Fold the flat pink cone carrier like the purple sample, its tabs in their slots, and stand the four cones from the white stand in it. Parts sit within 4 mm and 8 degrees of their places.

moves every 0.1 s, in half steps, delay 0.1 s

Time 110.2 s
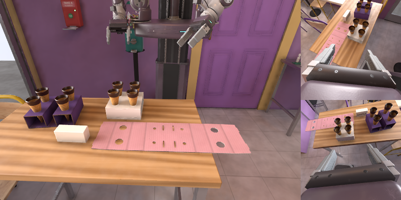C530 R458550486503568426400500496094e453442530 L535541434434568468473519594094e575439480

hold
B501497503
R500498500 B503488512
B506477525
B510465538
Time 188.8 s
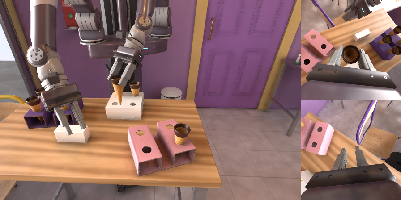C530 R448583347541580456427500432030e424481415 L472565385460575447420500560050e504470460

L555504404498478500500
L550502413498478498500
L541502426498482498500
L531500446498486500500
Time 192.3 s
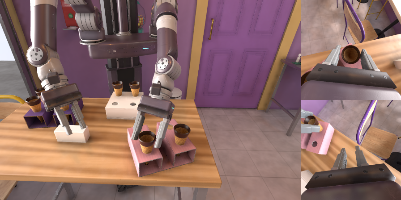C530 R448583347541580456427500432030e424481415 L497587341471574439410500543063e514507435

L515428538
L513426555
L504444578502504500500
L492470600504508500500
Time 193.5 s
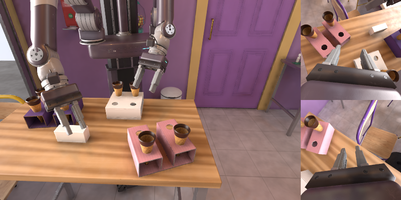C530 R448583347541580456427500432030e424482415 L493571397465576446417501555063e514467464

L482494617504512498500
L482494615504512500500
L482496617504512500500
L484498611504510500500
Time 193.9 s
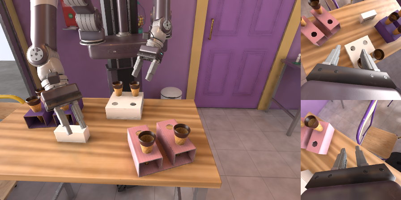C530 R448583348541580456427500432030e424481415 L489570421462578450421501562063e513461478

L481514589504508500500
L477530561504508500500
L481534529
L489528505
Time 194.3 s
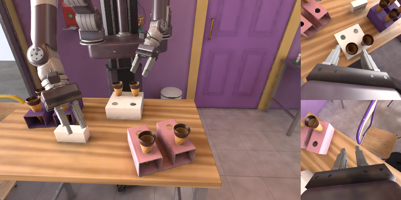C530 R448583348541580456427500432030e424482415 L485575434460579453424500565063e511463481

L496516499
hold
L500498504
hold
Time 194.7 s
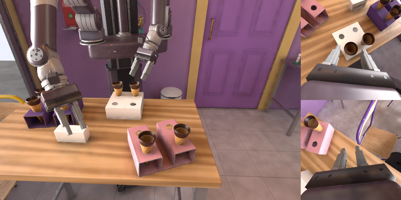C530 R448583347541580456427500432030e424481415 L484577433460579454424500565063e510465480

hold
hold
L500500500
hold
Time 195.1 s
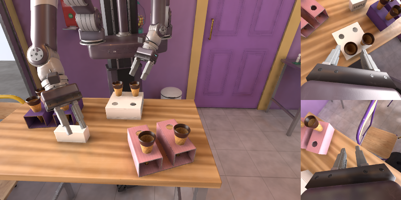C530 R448583347541580456427500432030e424481415 L484577433460579454424500565063e510465480

hold
hold
L494516497
L489532489
L486542484
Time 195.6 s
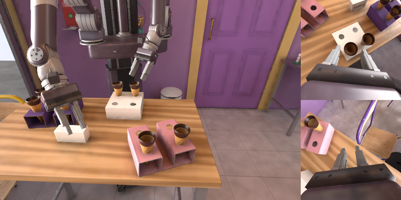C530 R448583348541580456427500432030e424481415 L483579432460579454424500566063e509468477

L486540486
L489534489
L493522495498500500500
L498510498
